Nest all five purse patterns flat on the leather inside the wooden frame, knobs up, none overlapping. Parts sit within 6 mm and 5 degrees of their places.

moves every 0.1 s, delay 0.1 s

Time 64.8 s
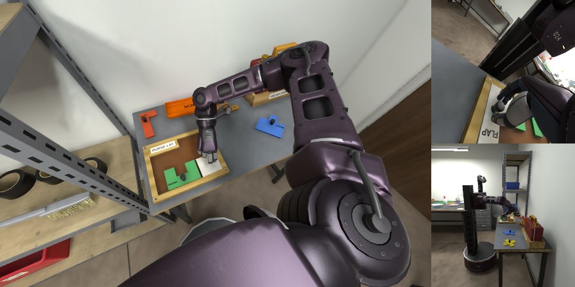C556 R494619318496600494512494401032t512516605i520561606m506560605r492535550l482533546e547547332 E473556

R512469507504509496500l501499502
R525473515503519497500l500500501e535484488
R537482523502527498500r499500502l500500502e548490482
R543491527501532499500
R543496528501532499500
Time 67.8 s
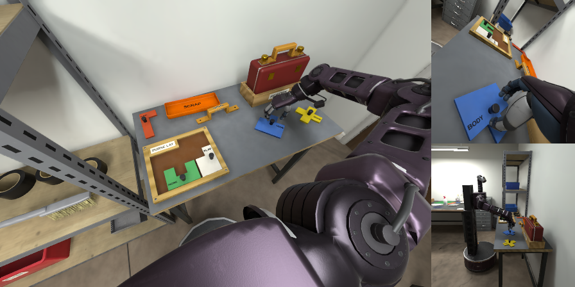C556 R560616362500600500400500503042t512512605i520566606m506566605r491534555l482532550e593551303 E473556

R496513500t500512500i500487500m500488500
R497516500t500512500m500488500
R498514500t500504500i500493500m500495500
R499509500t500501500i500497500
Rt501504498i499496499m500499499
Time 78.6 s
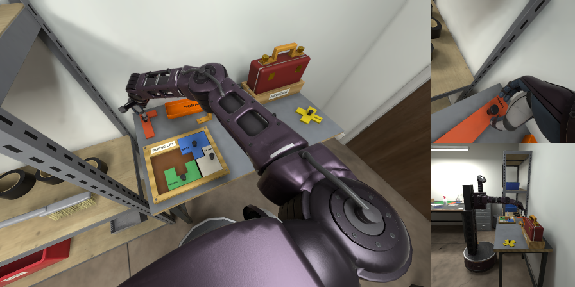C556 R419618366500600500426500567027t513519605i520558605m505559605r492534555l482533550e496555325 E473556

R500516499t500511500m500490500
R500514499t500503500i500495500m500496500
R500509499t500498500i500496500m500495500
R500504499t500504498i499497499m500499499
Rt501511497i499494498m500495498r500500498l500500498
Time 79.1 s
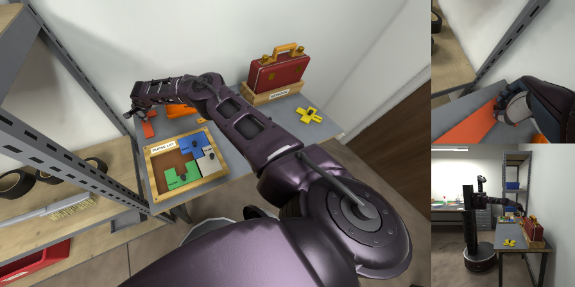C556 R419624366500600500426500567013t513525604i520550605m505550605r492534555l482533550e495559324 E473556

Rt501513497m500496498l501500498
Rt501506499i499497499m500498499r500500497
Rt501505499i499495499m500498499l501500498
Rt501507498i499494498m500497499r500500498
Rr500500498l500500498
Rr500500498l500500498
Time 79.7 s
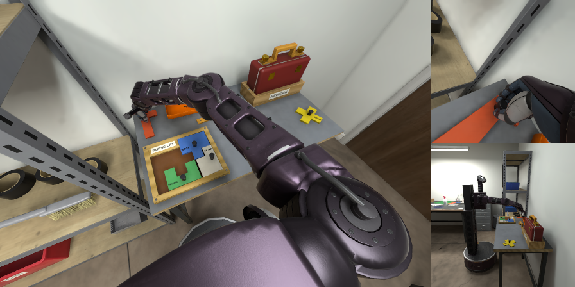C556 R419624366500600500426500567009t513528604i520550605m505549604r492534552l483533547e495559324 E473556

Rt501508497r500500498
Rr500500498l500500498
hold
Rr500501498l500501498
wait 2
R500493499
R500486498r499501499l500501499
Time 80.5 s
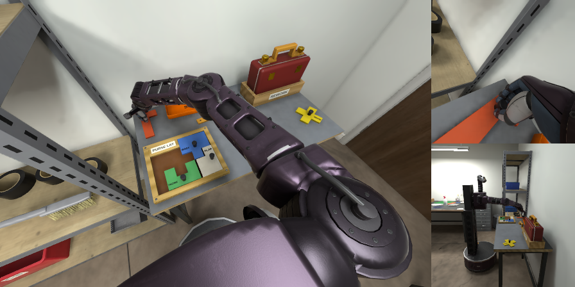C556 R419623366500600500426500567008t513528604i520550605m505549604r492535548l482534543e495559324 E473556

R501473496e507478505
R503463491
R511463476
R518471459500501500500t501509497m500496498r500501500
R523484449t501511497i498493498m500495498
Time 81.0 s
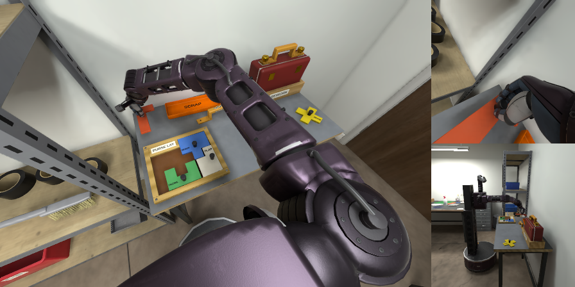C556 R423609358500600501426500567008t513528604i520550605m505549604r491535547l482535543e504545328 E473556

R525493445499501500500t501512496e525477506
R525499444499501500500e520481503
R525500443i499492497
R525500444500501499500
R525500443499502499500
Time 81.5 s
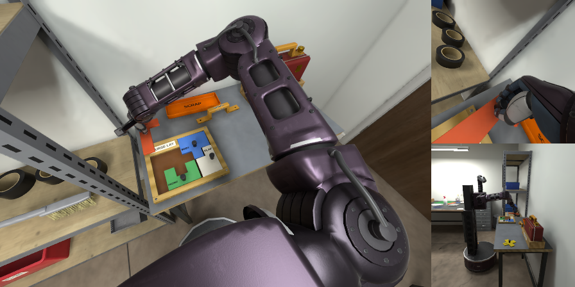C556 R434607334499600500427499568008t513529604i520550605m505549604r491536547l482535542e513536330 E473556

R524503444e500500500
R523507447500501500500e496503500
R518516458501501500500e489511499
R512523470e487518499
R506522484501500500500
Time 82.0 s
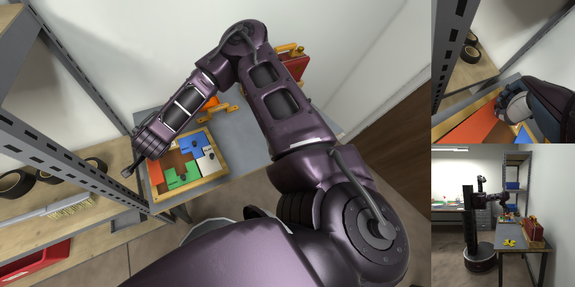C556 R446612309499600501429498570008t512529604i521549605m505549604r491536547l482535542e511540331 E473556

R502516493
R500508497
hold
R500500499
hold
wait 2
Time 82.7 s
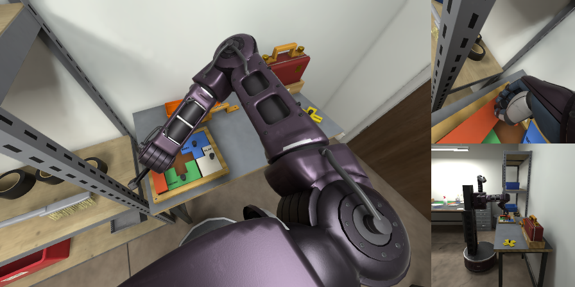C556 R447617308499600502429498570008t512529604i521549605m505549604r491536547l482535542e510543331 E473556

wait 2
R500501500500501502500t503511496m500495497
R500502500499502505500
R501504500498502506500
R501503500498502506500t501509497i498493497m500496498
R501502500499501504500t501507498i498494498m500498499
hold
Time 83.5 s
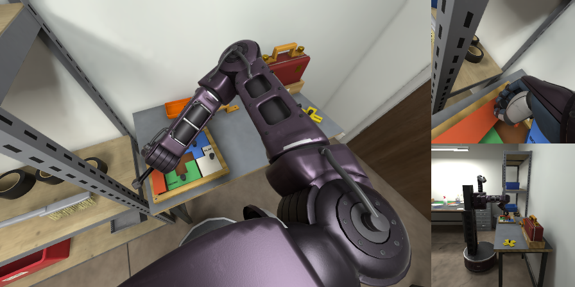C556 R447618308491600499431494572008t513528604i521549605m505548604r491536547l482535542e514547332 E473556

hold
hold
R499500499500499500500
R498501499500496501500
R498502500500495501500
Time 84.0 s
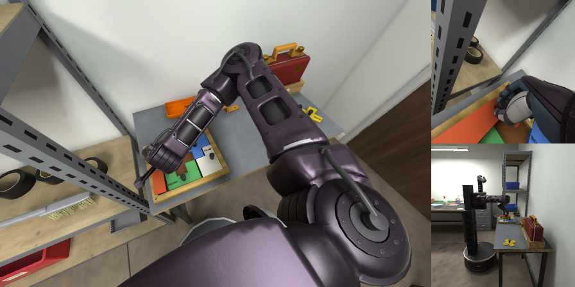C556 R447618308490599499430494571008t513528604i520550605m505549604r491536547l482535542e515548332 E473556

R499503500
R500503499
R500504498
R500503499
R501501500
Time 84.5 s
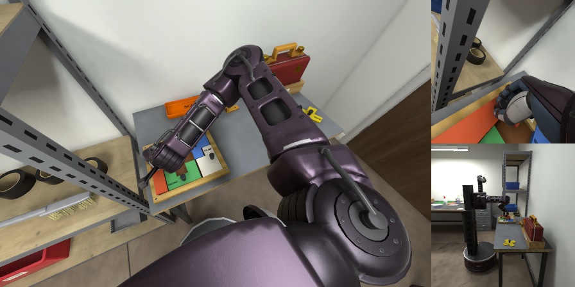C556 R447620308489599499428493569008t513528604i520549605m505548604r491536547l482535542e515549332 E473556

R502501500500499500500
R502501500
R502501500501499499500
Rt500509498m500497499
Rt500507498m500498499
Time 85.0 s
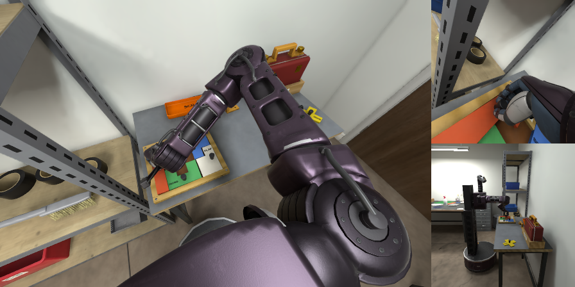C556 R448621308490599499427493568008t513528604i520550605m505548604r491536547l482535542e516549332 E473556

hold
hold
hold
R499500499500500499500
R498501499500499497500e493494498
R498501499501499496500
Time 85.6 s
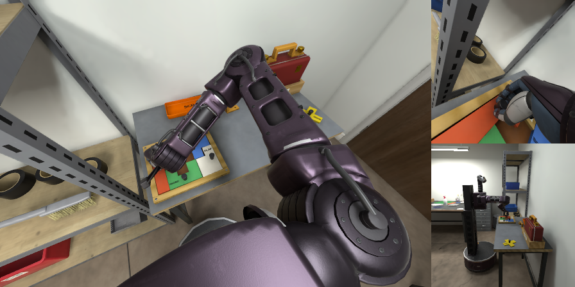C556 R448621308491600499427494568008t513528604i520549605m505549604r491536547l482535542e516549332 E473556

R498501499502499495500
R498501498502500495500
R498502498502500496500
R498501499502500497500
hold
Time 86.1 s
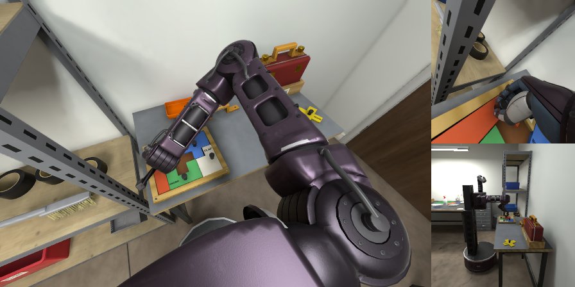C556 R447621308498600502426497567008t513528604i520549605m505548604r491536547l482535542e511546331 E473556

R499500499
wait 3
Rt500506498i499496498m500499500
Rt500502499i500498499
R500499499t500499500i500501500m500501500
R500497499t500497500i500503500m500503500
R499493499499500500500t500495500i500505500m500505500
R500486500t500485500i500517500m500517500r500500502l500499501
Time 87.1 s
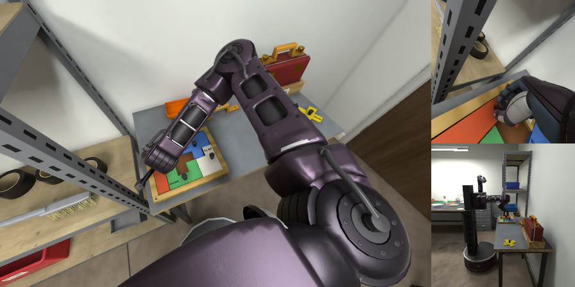C556 R447620308499600502426498567015t513525604i520552605m505552604r491536547l482535542e511545331 E473556

R505475502499501500500t500484500i500514500m500515500r500498505l500498504
R513468505499504499500t500490500m500511500r500499503l500499503e517472501
R529471511499509499500t500497500m500504501r500497504l501499505e529474502
R543480517499514500500r500498503e543482504
R552490522499516500500e553492504
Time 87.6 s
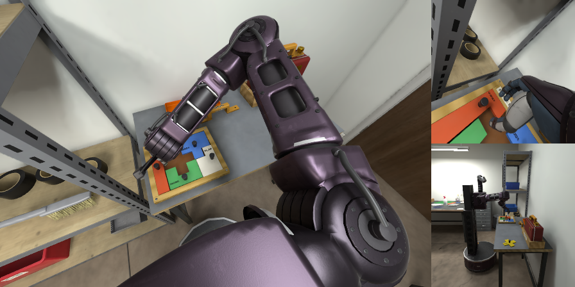C556 R455609312500600500432500573042t513512604i520566605m505566605r492534552l482533547e518537332 E473556

R554496523500517500500r500500502e553498501
R554499522500517499500l500500501e555501498
R555500522500517499500l500500501e556503493
R554500523500517499500r500501501l500500501e558505489
R554500524500517499500l500500501e558506484
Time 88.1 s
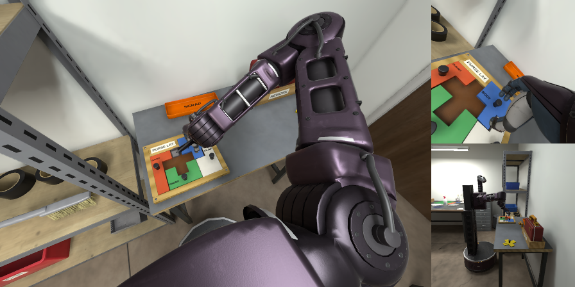C556 R482607323499600500455500589042t513512604i520566605m505567605r492533554l482533549e545535331 E473556

R554500524500518499500e559506480
R554500523500517499500e558509474
R555500522500517500500e557512468
R554500521501517500500
R553499521501517500500
